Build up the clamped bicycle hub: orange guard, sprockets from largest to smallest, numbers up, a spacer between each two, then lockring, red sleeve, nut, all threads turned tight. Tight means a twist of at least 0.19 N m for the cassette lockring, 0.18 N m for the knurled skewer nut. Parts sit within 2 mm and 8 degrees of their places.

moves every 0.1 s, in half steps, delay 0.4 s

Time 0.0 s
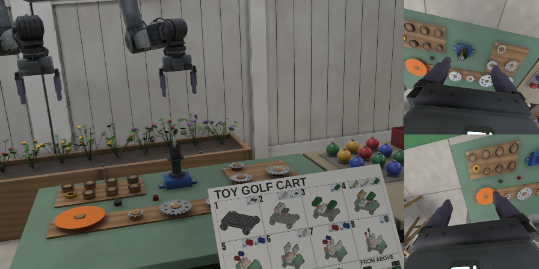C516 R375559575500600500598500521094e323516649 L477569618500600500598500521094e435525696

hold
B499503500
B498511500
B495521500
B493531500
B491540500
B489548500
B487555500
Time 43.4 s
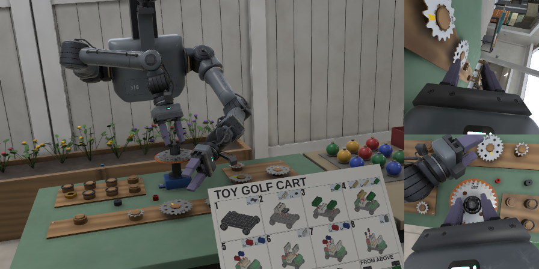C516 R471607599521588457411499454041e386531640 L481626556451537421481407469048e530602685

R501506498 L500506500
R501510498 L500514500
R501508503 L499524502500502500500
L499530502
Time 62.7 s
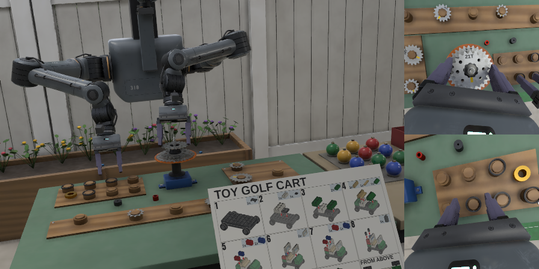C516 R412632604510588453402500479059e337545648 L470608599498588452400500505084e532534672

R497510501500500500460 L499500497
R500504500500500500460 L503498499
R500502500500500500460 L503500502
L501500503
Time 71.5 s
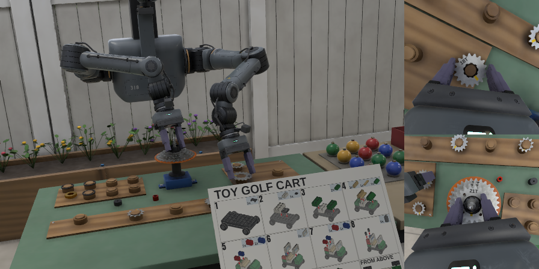C516 R471612599522588457411500455043e386534639 L526637593522588457411500455073e550551681

R498492503 L454440504500526500500
R495482509e495482504 L442430506500534500500
R490468517 L436428508500540500500
R485456526500500500504 L433430508502544501500
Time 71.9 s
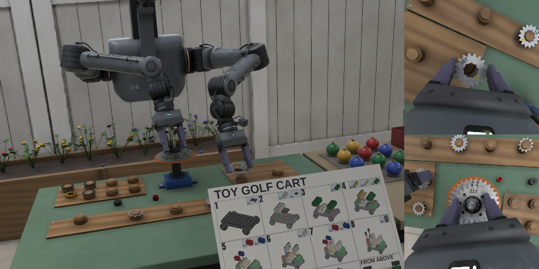C516 R471612599522588457411500455055e386534639 L524632593520588456409500458073e550548681

R471456527 L432434507502548501500
R454470520500502500500 L430438507500550500500
R429494508500506500500 L428442506500550500500
R410518497500508500500 L428446506500550500500
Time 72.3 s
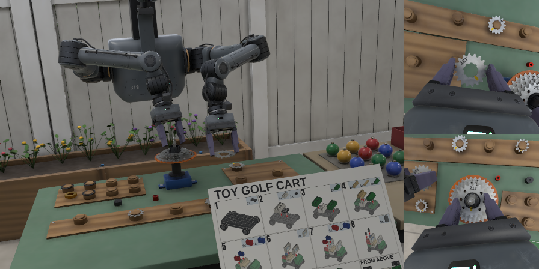C516 R470607602522588457411500455055e384531640 L510615595507588452401500486073e551540683

R395532491502508501500 L428456506501544503500
R388538487502508501500e405520511 L427466507501538503500e478478490
R386542487500510500500e403524517 L427482507500528500500
R388542487500510500500e407524523 L429496508500520500500
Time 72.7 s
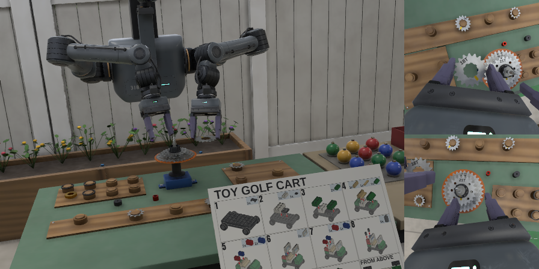C516 R457602606521587456410500457059e374527641 L495601597489588453403501524073e551534684

R388542487500508500500 L436506508500514500500
R389540486500508500500 L450512507500510500500
R386542487500510500500 L470520504
R388540487500510500500 L487526502500502500500
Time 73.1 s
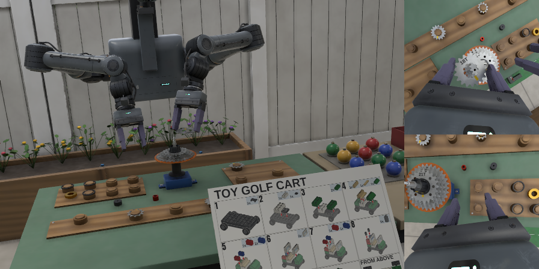C516 R432611603517588455407500464059e353532643 L479595598477588458413500548073e546529682

R390540488500510500500 L496528500
R390540488500510500500e429526557 L498528499
R395538487500508500500 L500526500
R407534489500506500500 L502524501
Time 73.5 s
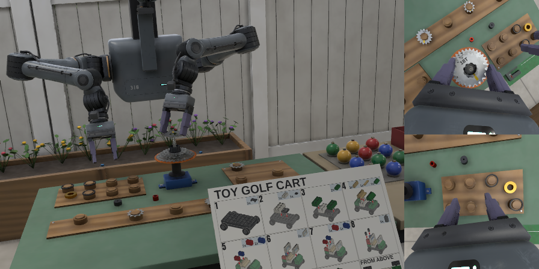C516 R410619600515588454405500469059e332539652 L470598599474588460416500554073e541530678

R433524492500506500500 L502516501
R460514494 L500510500
R482506495
hold
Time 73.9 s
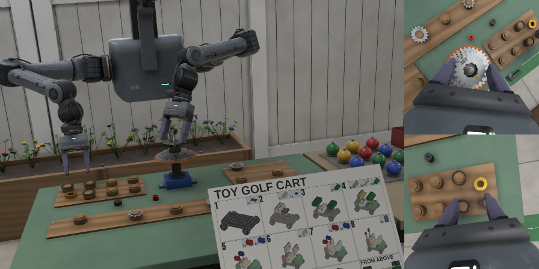C516 R383629598511588453403500477059e315546664 L469605600474588460416500554073e541534677

hold
hold
R502502501 L500506500
R500506500 L502510501
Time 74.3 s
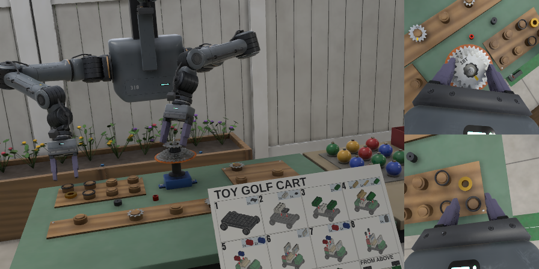C516 R376631597511588453402500478059e310549670 L469607600474588460416500554073e541535677

R499514502 L503508499
R499520502 L503502499
R498524499 L502500501
R499522497 L499500502
R500516500 L498500499
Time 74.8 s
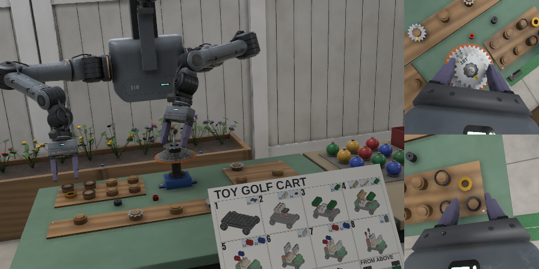C516 R376632597511588453402500478059e310549670 L469608600474588460416500554073e541536677

R502510501500500500460 L497500496
R500506500500500500460 L501500498
R500502500500500500460 L504500500
L501500503
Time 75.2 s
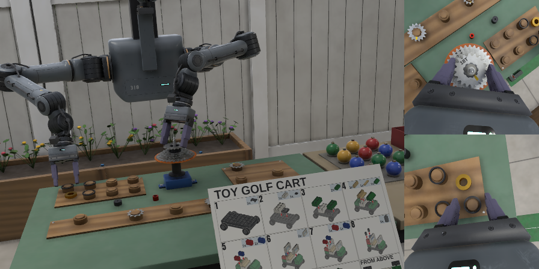C516 R375637597510588453402500479059e311551669 L469608600474588460416500554073e541536677

R500500500500500500460 L498500503
R500500500500500500460 L499500502
R500500500500500500490 L501502498
R500500500500500500490
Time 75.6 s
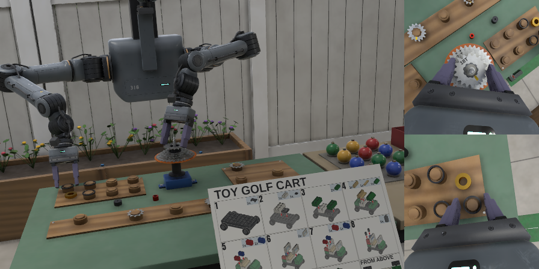C516 R376638597510588453402500479055e311551669 L469608600474588460416500554073e541536677

R500500500500500500490 L500502500
L500502500
hold
hold
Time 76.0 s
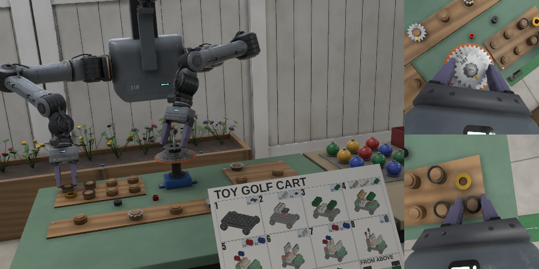C516 R376638597510588453402500479042e311551669 L469609600474588460416500554073e541536677

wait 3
R500496500 L500504500
R500494500 L500510500
R500488500 L500514500
R502482501 L500512500500500500515
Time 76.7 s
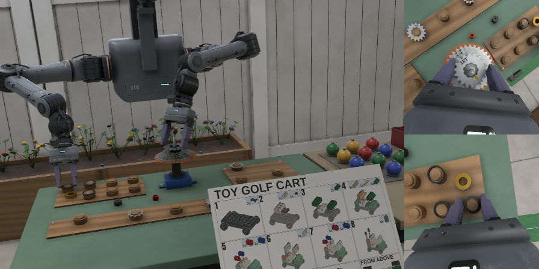C516 R376638597510588453402500479042e311551669 L469609600474588460416500554073e541536677

R509476500 L500508500
R521470500e512480486
R546462500500496500500
R570454502500494500500
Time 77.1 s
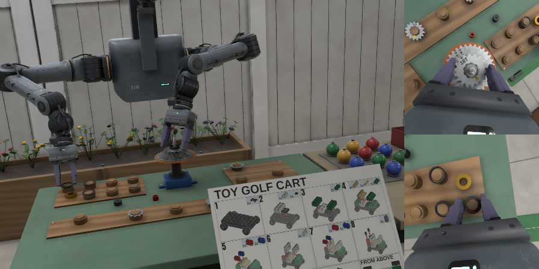C516 R376636597510588453402500479042e310551670 L469611600474588460416500554073e541537677

R589448504502494501500
R601444504502492501500 L500498500
R605444504500492500500 L501492498
R605446504500492500500e576458451 L502484497500498500492
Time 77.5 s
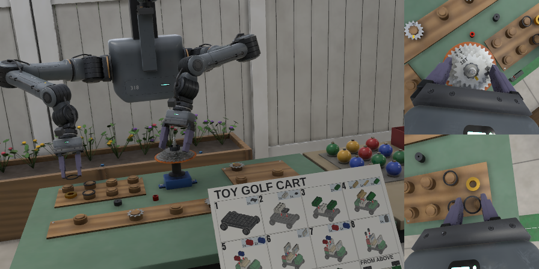C516 R383629597511588453403500477042e313547667 L469612600474588460416500554088e541538677

R605448504500492500500e583456455 L511470485496494503500
R606452502500490500500e583460462 L522456469492488502500
R611456503500490500500 L537448450488480505500
R611456503500490500500 L547448432485472506500
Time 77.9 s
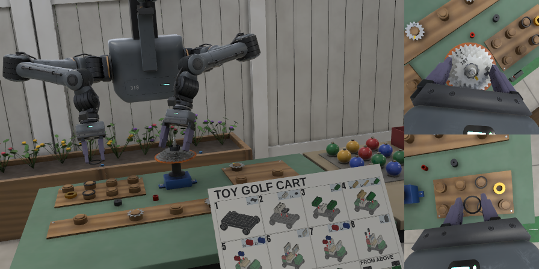C516 R405617598514588454404500471042e326541655 L469611599474588460416500554088e541538677

R612456501500488500500 L554464425485472506500
R609458502498490499500 L552486424487476507500
R606462502498490499500 L547518428491482504500
R604470503500490500500 L543548432495488502500e482530483
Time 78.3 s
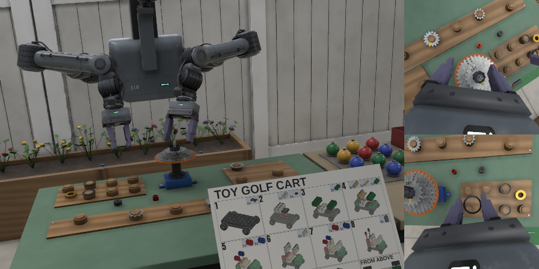C516 R429606599517588455407500464042e345532646 L475601591477584451410501543080e542535678

R595484503 L539568435495494502500e478538478
R581496502498496499500 L538578436496496500500
R561512502 L537582438497496501500
R538522501500498500500 L534582439497496501500
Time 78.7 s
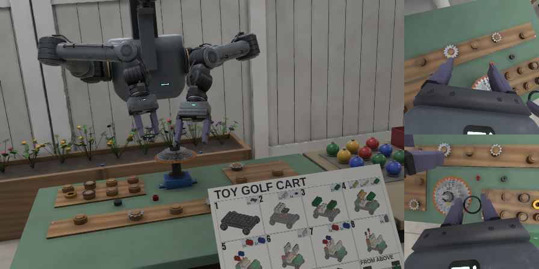C516 R454597599520588457410500457042e366527642 L486601574483579441404500528080e541537676

R518528501 L531576444497496501500
R504532500e506510497 L526564450497498501500
R500532500 L520546465
R500528500 L510528478498500499500
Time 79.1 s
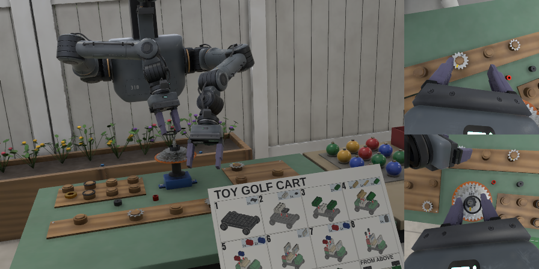C516 R470598599521588457411500455042e383526642 L495618560485578439403500524080e534547671

R500522500 L506514490498498499500
R500512500
R500504500
hold
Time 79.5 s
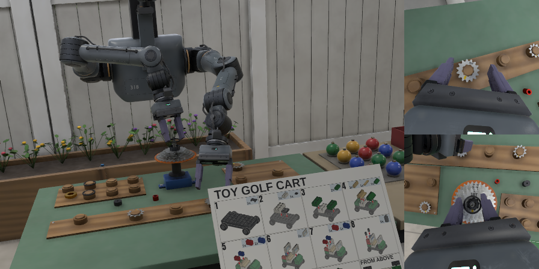C516 R471604600522588457411500454042e386529641 L501629550485577438403500523080e523558666

L500500500
hold
R500502500
R500506500 L500504500
R500510500 L500508500
L499516502
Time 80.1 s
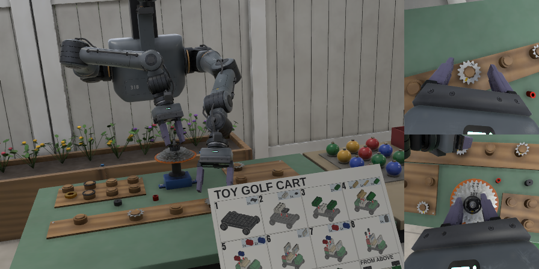C516 R472607600522588457411500454042e386530640 L501631549486576437402500522080e520559666

L499520502
R497500501 L500522500
R497500498 L500522500
R499500497 L498518499
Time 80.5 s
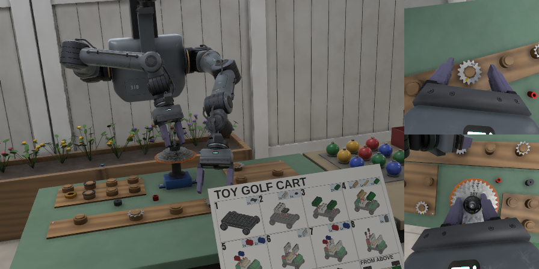C516 R471608600522588457411500454042e386531640 L501632549486576437402500522080e520560666

R502502497 L500510500500500500460
R503502499 L500506500500500500460
R501502503 L503502499500500500460
R499502502
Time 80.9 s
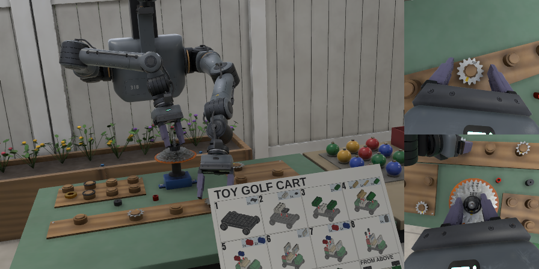C516 R471608599522588457411500454042e385531640 L501637550486577437402500522080e519563666

R497500498 L500500500500500500460
R498500499 L499500502500500500490
R500500500 L500500500500500500490
R500502500 L500500500500500500490
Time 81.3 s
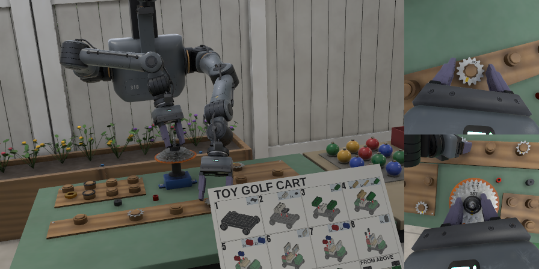C516 R471608600522588457411500454042e386531640 L501638550486576437402500522071e518564666

R500504500
hold
hold
hold
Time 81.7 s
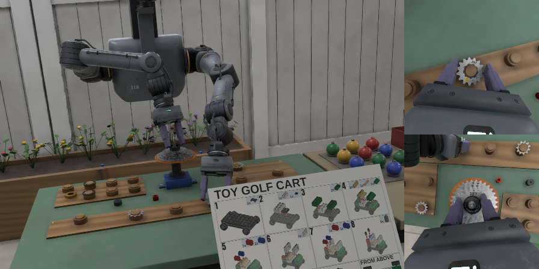C516 R471608599522588457411500454042e386532640 L501638550486576437402500522061e518564666

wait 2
R500504500
R500506500
R500508500
R500508500500500500513
hold
